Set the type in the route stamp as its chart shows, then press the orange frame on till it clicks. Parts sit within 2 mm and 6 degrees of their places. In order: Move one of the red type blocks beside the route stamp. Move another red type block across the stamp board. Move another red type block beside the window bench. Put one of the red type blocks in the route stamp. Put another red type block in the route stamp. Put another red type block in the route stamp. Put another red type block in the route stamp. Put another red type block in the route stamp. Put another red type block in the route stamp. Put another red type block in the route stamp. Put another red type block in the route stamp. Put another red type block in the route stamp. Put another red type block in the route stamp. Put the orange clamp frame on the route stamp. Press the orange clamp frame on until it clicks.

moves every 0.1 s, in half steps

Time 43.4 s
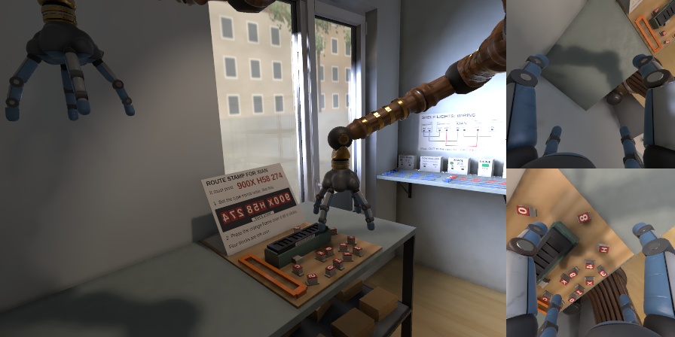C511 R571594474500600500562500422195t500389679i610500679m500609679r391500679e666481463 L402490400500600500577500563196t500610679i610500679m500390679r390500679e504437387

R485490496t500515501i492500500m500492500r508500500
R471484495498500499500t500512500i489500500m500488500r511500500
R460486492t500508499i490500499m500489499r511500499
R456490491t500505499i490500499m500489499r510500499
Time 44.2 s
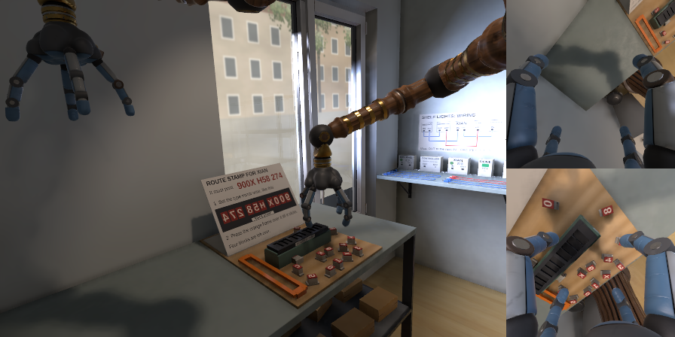C511 R555591473501600498562498422147t500412679i582500679m500579678r419500679e653482467 L402490400500600500577500563196t500610679i610500679m500390679r390500679e504437388

R456498491500500500500t500508500i488500500m500487500r512500500
R456496491t500509500i488500500m500487500r512500500e449506511
R456496491t500509500i488500500m500488500r512500500e449500511
R456498491500500500500t500509500i488500500m500488500r512500500e451508508
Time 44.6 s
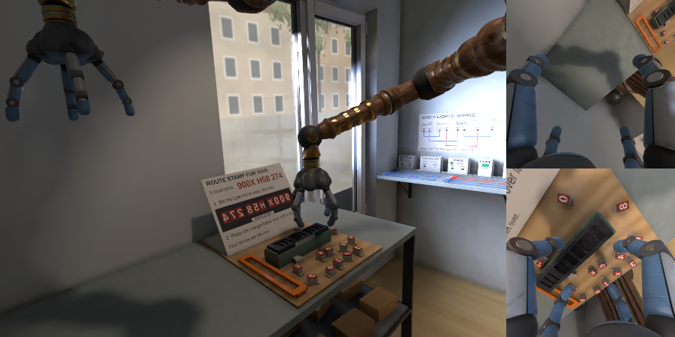C511 R545591471501600498562497422120t500423679i568500679m500564679r433500679e644483470 L402490400500600500577500563196t500610679i610500679m500390679r390500679e504437387

R456498491498500499500t500509500i488500500m500488500r512500500e452512506
R458498493t500511500i488500500m500488500r512500500
R456498491t500512500i488500500m500488500r512500500
R456498491500500500500t500512500i488500500m500488500r512500500
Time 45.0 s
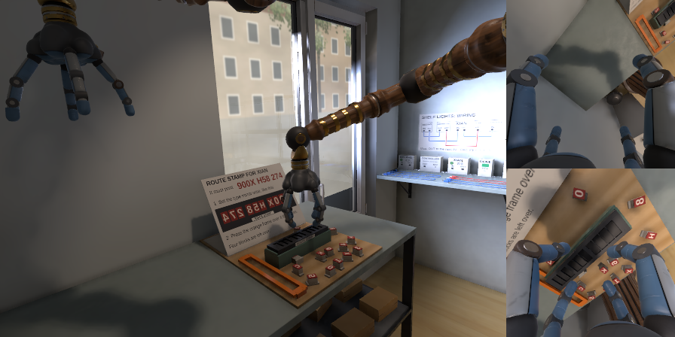C511 R536591470502600497562496422091t500438679i553500679m500549679r448500679e634485471 L402490400500600500577500563196t500610679i610500679m500390679r390500679e504437388

R457498490t500512500i488500500m500488500r512500500
R456498491500500500500t500512500i487500500m500488500r512500500
R456498491498500499500t500512500i487500500m500488500r512500500
R456498491t500512500i487500500m500488500r512500500e444504500
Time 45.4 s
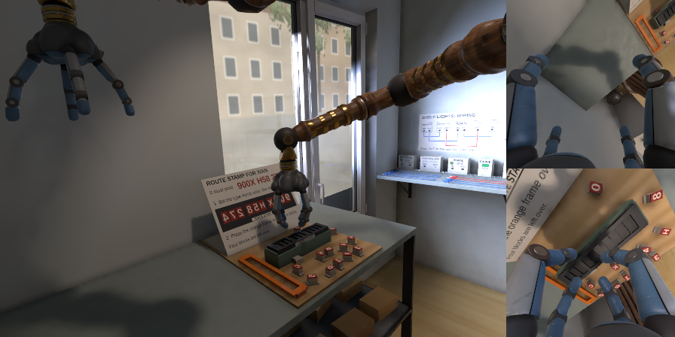C511 R527591469503600495562494422061t500453679i537500679m500535679r463500679e625487471 L402490400500600500577500563196t500610679i610500679m500390679r390500679e504436388

R456498491t500512500i488500500m500495500r512500500
R456498491t500512500i494500500m500495500r506500500
R456500491500500500500t500512500i495500500m500497500r505500500
R458500493t500501499i495500498m500496498r504500498
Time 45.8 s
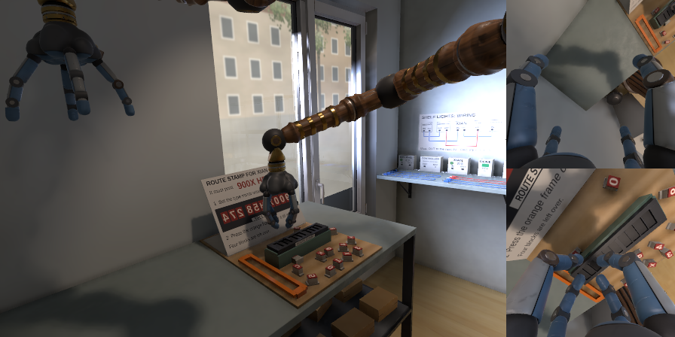C511 R517591468504600495562494422040t500469679i528500679m500528679r472500679e615487471 L402490400500600500577500563196t500610679i610500679m500390679r390500679e504436388

R458502493500500500500t500501499i493500498m500494498r507500498
R457504490t500504500i500500499m500499500r501500500
R460508490498500499500t500504499i498500499m500498499r502500499
R466516492t500503499i498500499r502500499e455514490
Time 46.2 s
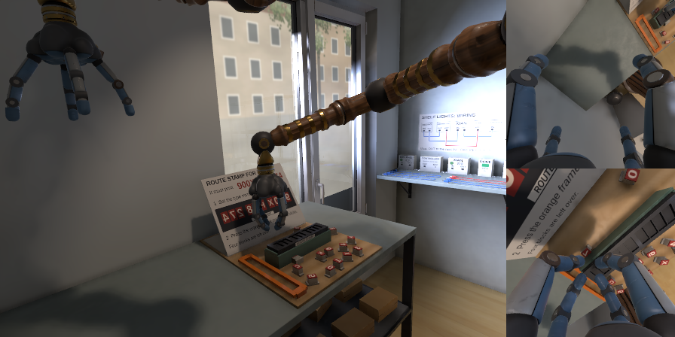C511 R508593466505600494562492422034t500471678i525500678m500525677r476500678e606490469 L402490400500600500577500563196t500610679i610500679m500390679r390500679e504436388

R479526494t500501501i502500501m500502501r498500501e466516492
R494532498t500500501i501500500m500500501r500500501e480522493
R501522498t500501499i499500499m500498499r502500499
Rt500501500i502500501m500501501r498500501
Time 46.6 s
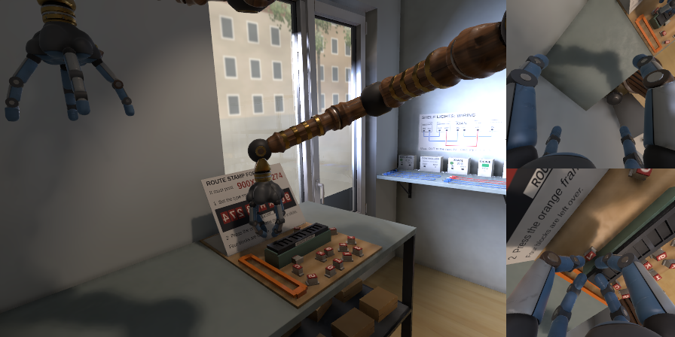C511 R506599466504600494562492422032t500472678i524500677m500524677r476500678e602493468 L402490400500600500577500563196t500610679i610500679m500390679r390500679e504436388

hold
Rr497500501
R498496496502500501500
R490488487503500502500m500501500
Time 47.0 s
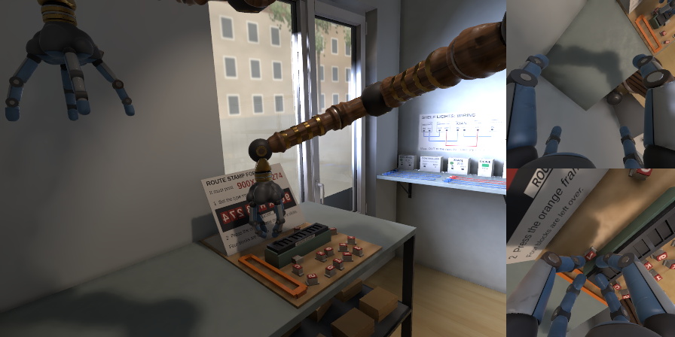C511 R506598466504600495562494422034t500472679i527500679m500526679r473500679e602493468 L402490400500600500577500563196t500610679i610500679m500390679r390500679e504436388

R483478477506500505500
R480474474508500506500
R481478475506500505500
R488486483505500504500
